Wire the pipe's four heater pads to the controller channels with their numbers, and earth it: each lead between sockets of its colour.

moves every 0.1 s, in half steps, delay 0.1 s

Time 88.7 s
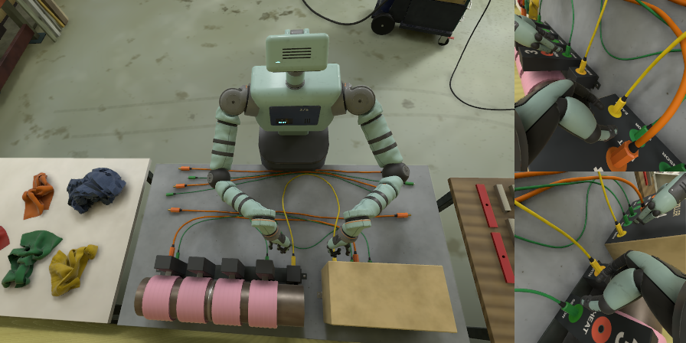C562 R498771307468590470593524472020t515516604i513560605m506536559e444749375 L560769301534583456594467510020t513483604i513438605m505463562e615744369

R405478549494528498500i500501500 L545454543496478506500
R405482547494528498500e431508551 L549460545494478504500
R405486547496528500500e436506556 L553466545494478504500
R405490545496528500500t499500500e436500558 L557474544496480506500
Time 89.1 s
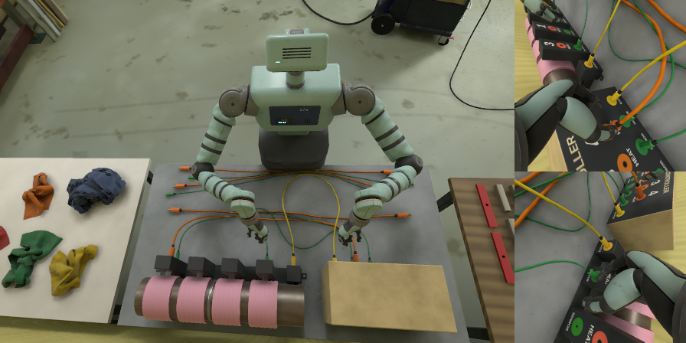C562 R478766317463589473585521451021t513516605i513562605m506537562e427751385 L569759310537583458592472527020t513483604i513438605m505463562e627741375

R405492545494528500500e438498564 L559480546496480506500
R405494545494528500500e442498568 L559486546496478506500e548494553
R403496545494528500500e447496572 L559492546496478506500e546496557
R403498543494528500500e451496575 L561498546496478506500e544496563
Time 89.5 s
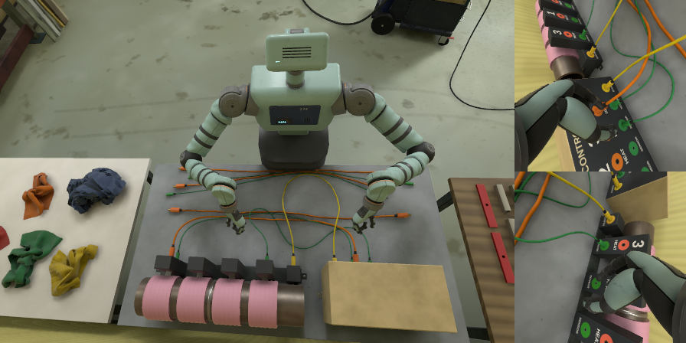C562 R457765327458588477573518434021t513516605i513562605m506537562e413751400 L582754320540583461588478542020t513483604i513438605m505463562e639738386

R403500543494528500500e459494579 L561504544496478504500e543496567
R403502543494528500500e465494581 L561510544496478504500e535498574
R403506543494528500500e473496580 L559516544496478506500e529506578
R405510543494528500500e479498580 L557524542494478506500
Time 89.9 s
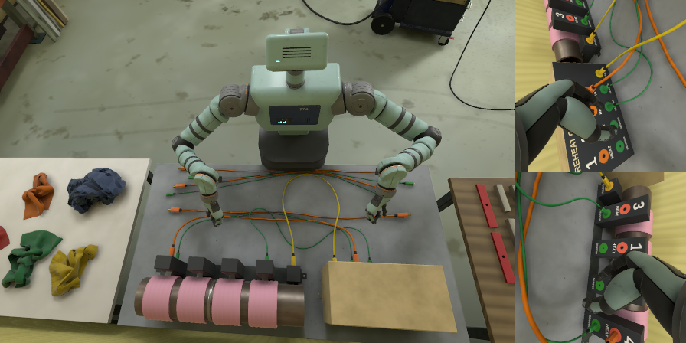C562 R435765336454587482557514419021t513516605i513562605m506537562e403750418 L596755330542584465581483557020t513483604i513438605m505463562e649738402

R405512541494528500500e487502577 L557532538494480504500
R402514539494528500500e495504575 L555538536496480504500
R404520539494528500500e503508570 L548544535496478504500
R407524540494528500500e508512566 L542550531496478504500
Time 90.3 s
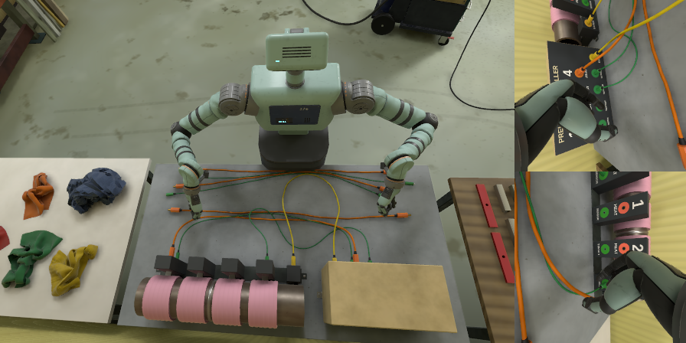C562 R414768345452587488539509409021t513516605i513562605m506537562e400750436 L609763338542585469572490569020t513483604i513438605m505463562e652742421

R406530538494528500500 L536558526494478504500
R408538536492528501500 L531562520494478504500
R420546533494526500500 L523564516496480506500
R432554529494526500500 L515562511496482506500
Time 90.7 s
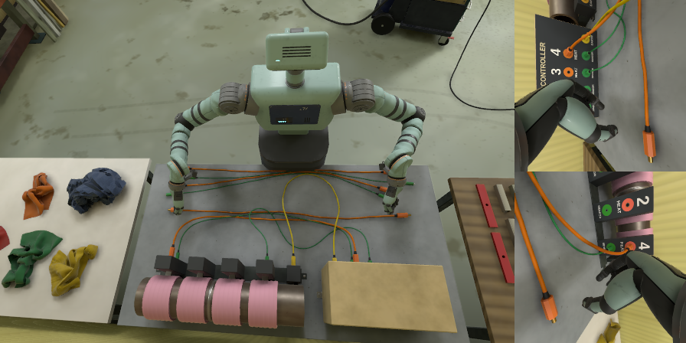C562 R393775353451587494520504402021t513516605i513562605m506537562e402752449 L617776344544586473559495580020t513483604i513438605m505463562e647752436

R453558519494522500500 L506554506496484504500
R475554512496516500500 L502544504496486502500
R490532505498510502500 L502524502
hold
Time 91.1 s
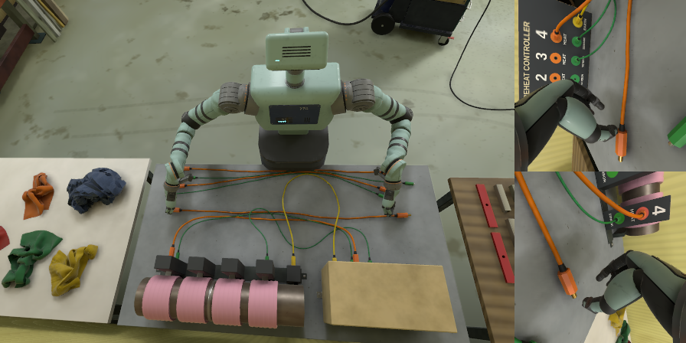C562 R382787358451587498504500400021t513516605i513562605m506537562e408758454 L619788346544587476549500587020t513483604i513438605m505463562e640760442

hold
hold
R500498502
hold
L502496502
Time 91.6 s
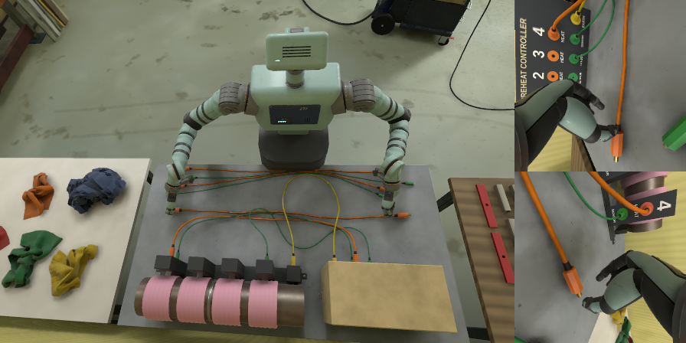C562 R382789358450586499502500400021t513516605i513562605m506537562e409759454 L619789346544587476548500588020t513483604i513438605m505463562e639761443

hold
hold
hold
B496499500
B484496500
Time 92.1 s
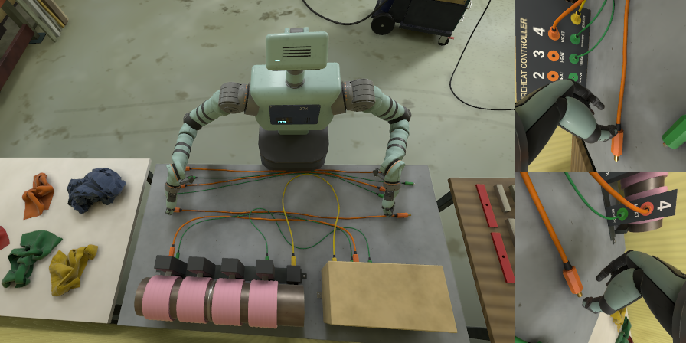C562 R382789358450586499502500400021t513516605i513562605m506537562e409759454 L619789346544587476548500588020t513483604i513438605m505463562e639761443

L500494504 B470492500
B460490500
R497494514498500498500 B459490500
B468492500
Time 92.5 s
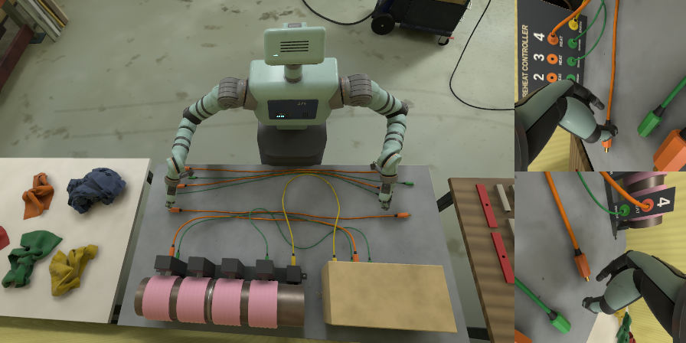C562 R380789369450586499502500400021t513516605i513562605m506537562e407759466 L617789357544587476548500588020t513483604i513438605m505463562e637760455

B483495500
hold
hold
hold
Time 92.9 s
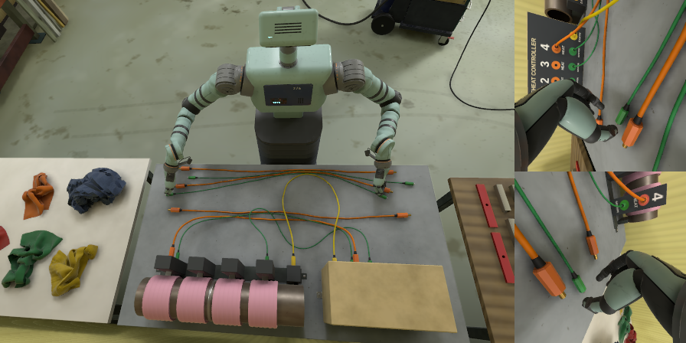C562 R378789380450587498502499400021t513516605i513562605m506537562e405759474 L615788368544586475548500588020t513483604i513438605m505463562e635761463

hold
hold
hold
hold
